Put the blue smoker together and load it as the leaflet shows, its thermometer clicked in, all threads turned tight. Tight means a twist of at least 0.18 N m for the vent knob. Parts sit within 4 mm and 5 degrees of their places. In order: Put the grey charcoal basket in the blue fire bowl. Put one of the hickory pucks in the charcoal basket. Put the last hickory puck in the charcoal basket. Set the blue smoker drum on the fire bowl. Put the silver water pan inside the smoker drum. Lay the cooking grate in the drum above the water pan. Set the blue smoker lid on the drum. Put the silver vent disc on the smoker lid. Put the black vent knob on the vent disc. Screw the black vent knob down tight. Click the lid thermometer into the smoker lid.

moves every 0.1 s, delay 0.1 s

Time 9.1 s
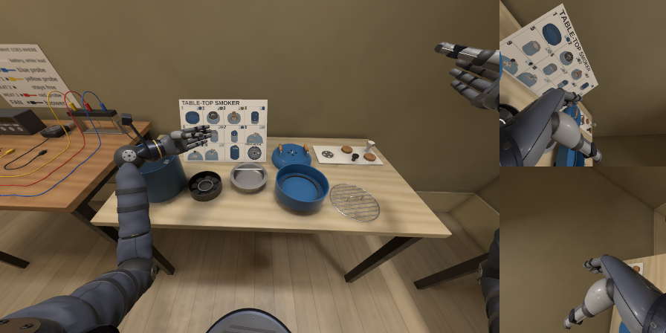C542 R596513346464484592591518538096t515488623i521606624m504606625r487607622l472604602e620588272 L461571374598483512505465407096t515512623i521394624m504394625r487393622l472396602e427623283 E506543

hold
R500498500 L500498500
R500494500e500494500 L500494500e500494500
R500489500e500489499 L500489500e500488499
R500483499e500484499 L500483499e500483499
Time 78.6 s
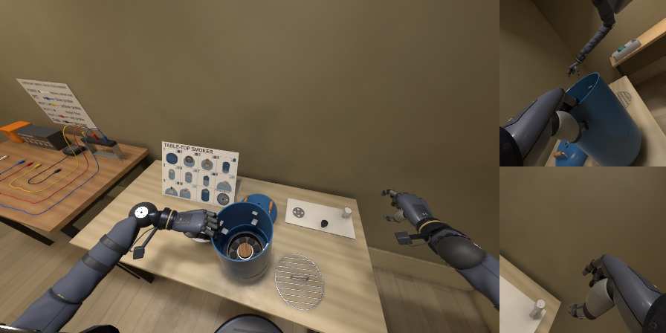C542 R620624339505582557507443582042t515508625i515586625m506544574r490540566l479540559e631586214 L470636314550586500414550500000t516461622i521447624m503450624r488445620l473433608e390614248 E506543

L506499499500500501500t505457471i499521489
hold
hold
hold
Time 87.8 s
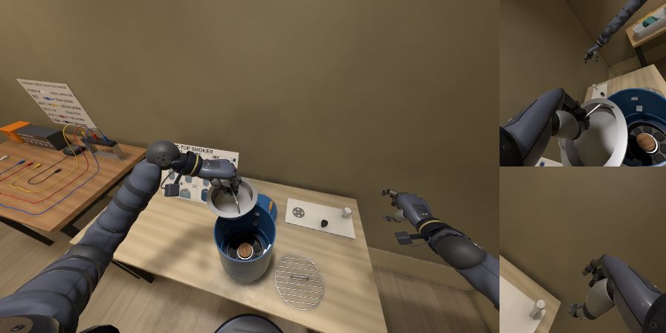C542 R620624339505582557507443582042t515508625i515586625m506544574r490540566l479540559e631586214 L490602329526596503405527486000t515458623i520448625m505452624r487454621l473451609e404609287 E506543

L521512457500515501500
L512517470500511500500
L506520483500506500500
L502521493500502500500
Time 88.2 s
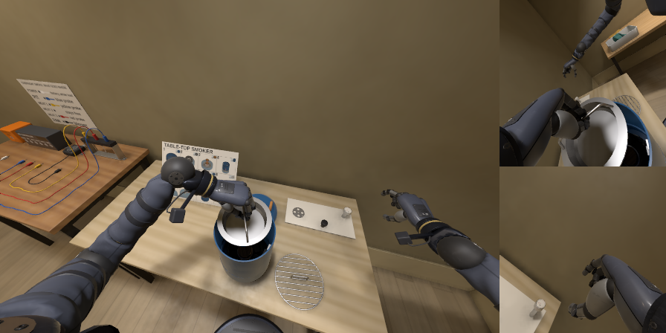C542 R620624339505582557507443582042t515508625i515586625m506544574r490540566l479540559e631586214 L496610316526597499403526502000t515458624i520448625m505452624r487454621l473451609e406613284 E506543

L500519498
L499512501
hold
hold
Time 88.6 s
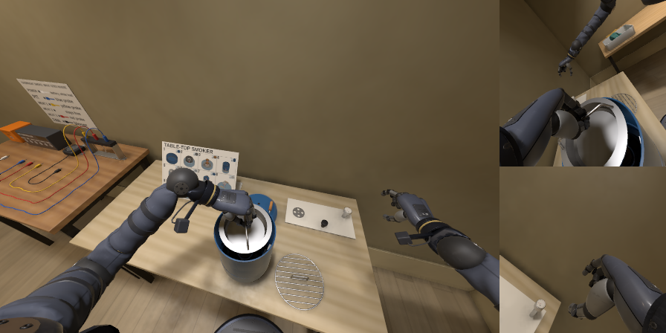C542 R620624339505582557507443582042t515508625i515586625m506544574r490540566l479540559e631586214 L497615315526597499403526503000t515458624i520448625m505452624r487454621l473451609e405614280 E506543

hold
hold
L499506501
L499515501
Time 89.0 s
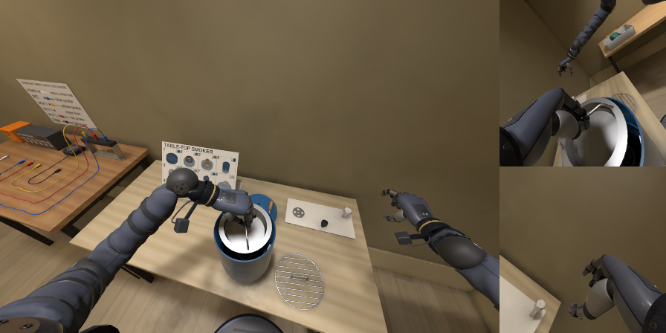C542 R620624339505582557507443582042t515508625i515586625m506544574r490540566l479540559e631586214 L496616316526597499403526502000t515458624i520448625m505452624r487454621l473451609e405615280 E506543

L500525500e500509485
L500531500
L500535500
L500535500
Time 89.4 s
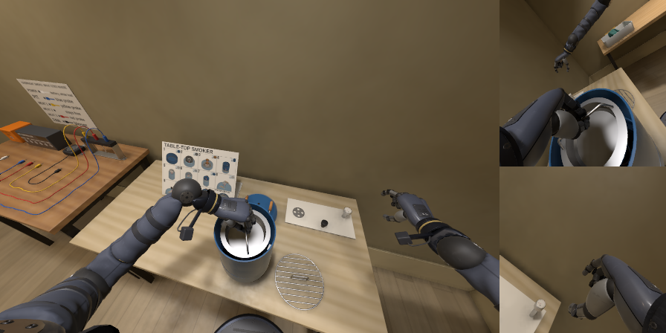C542 R620624339505582557507443582042t515508625i515586625m506544574r490540566l479540559e631586214 L496629316526597499403526502000t515458624i520448625m505452624r487454621l473451609e405618273 E506543

L499534500
L499532500t499486494m500503498r501503498
L500524499
L500516499t501488495i500508497m500502499r500501500
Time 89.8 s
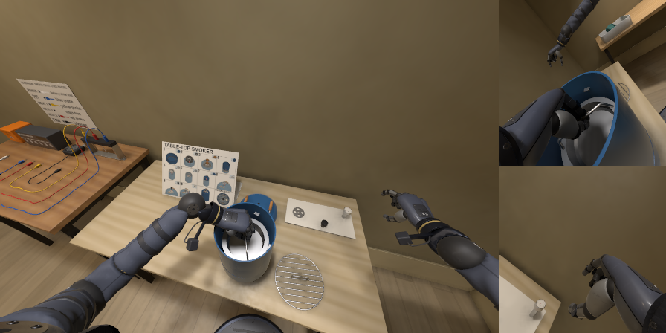C542 R620624339505582557507443582042t515508625i515586625m506544574r490540566l479540559e631586214 L496643316526597499403526502000t515458623i520449625m504453624r488455621l473451609e405621268 E506543

L500507500t501496499i500503499m500501500r500500501
Lt500501500i500499500m500499500r500499500l500499500
Lt500502500i500498500m500497500r500498500l500497500
Lt500503500i500497500m500496500r500495500l500496500
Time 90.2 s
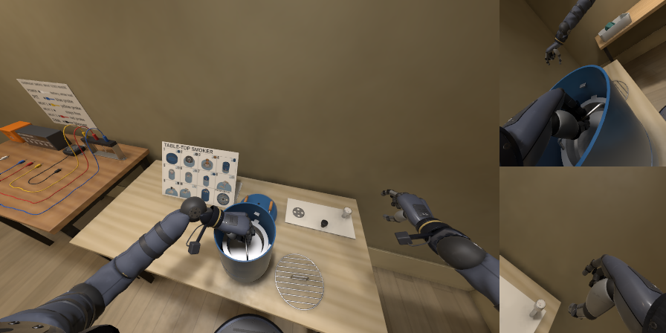C542 R620624339505582557507443582042t515508625i515586625m506544574r490540566l479540559e631586214 L496645316526597499403526502000t515459624i520447626m504452624r488453621l473450609e405621267 E506543

Lt500504500i499496500m500495500r500495500l500495500
Lt500513500i500488500m500485501r500484500l500485500
Lt500510501
Li501492500r500488500l500491500
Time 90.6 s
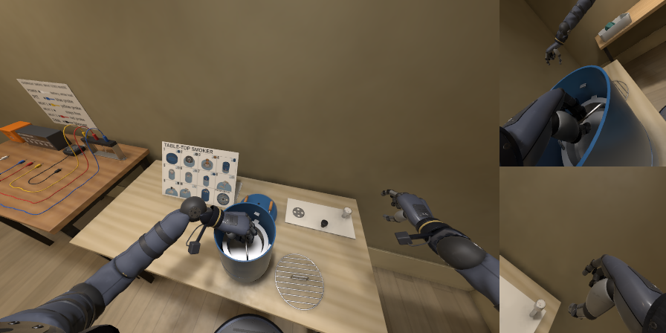C542 R620624339505582557507443582042t515508625i515586625m506544574r490540566l479540559e631586214 L496644316526597499403526502017t515470624i520437626m504438625r487439621l473437609e405621267 E506543

Lm500496500l500495500
Lt500501500r500497500
hold
hold
hold
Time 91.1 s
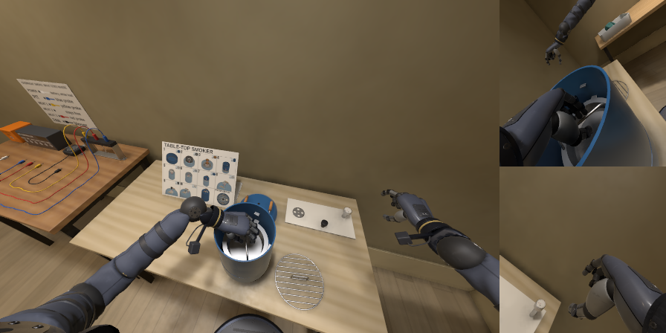C542 R620624339505582557507443582042t515508625i515586625m506544574r490540566l479540559e631586214 L496644316526597499403526502022t515472624i521434626m504434625r488433621l473432609e405621267 E506543

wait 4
E492508
E473530
E450555
E438569
E447559
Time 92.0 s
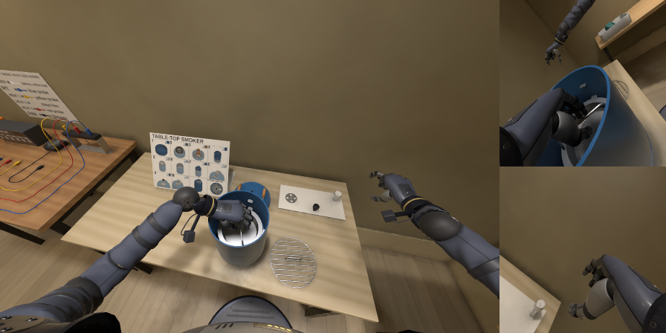C550 R606622355498582557497443582042t515508625i515586625m506544574r490540566l479540559e632584232 L486642316525597502404526490022t515472624i521434626m504434625r487433621l473432609e401618257 E499550

hold
hold
hold
hold
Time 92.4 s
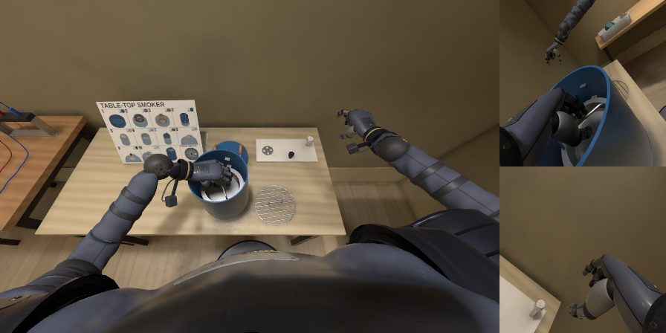C559 R587619371489582556485443581042t515508625i515586625m506544574r490540566l479540559e631581254 L474639316525597506406526476022t515472624i521434626m504434625r487433621l473432609e399616245 E490560

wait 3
Ri500501500m500500501
Rt500496501i501506501m499501512r500499505l500499501
Rt500488500i504513500m498510532r499501526l501497513
Rt500483499i505514500m498538547r496527550l499509538
